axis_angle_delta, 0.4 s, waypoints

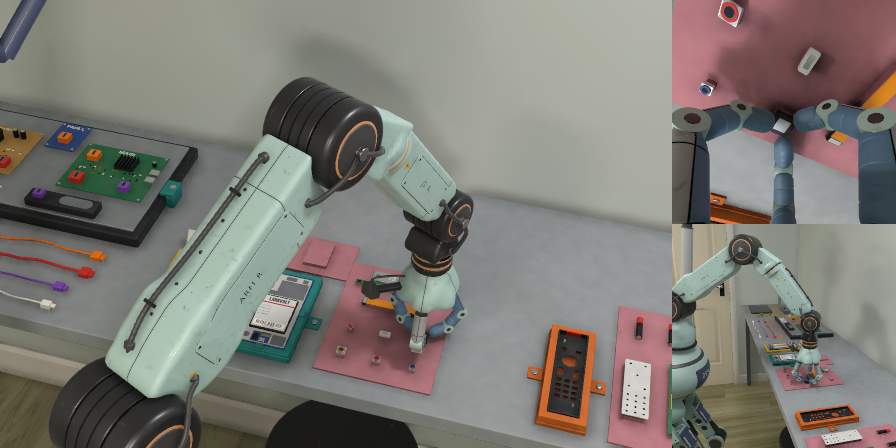R 526 -78 864, 0 0 -100, 95 30 0, 20, tips 0 -18 132, 16 9 133, -16 9 133. Base. Camera -501 -532 1989, 66 40 -63, 54 -84 4

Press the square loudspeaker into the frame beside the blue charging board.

position: -1.6 2.2 2.4; gripper: 0.5; thumb: 0.0 0.4 -0.3; index: -0.8 -0.4 -0.5; middle: 0.8 -0.4 -0.5
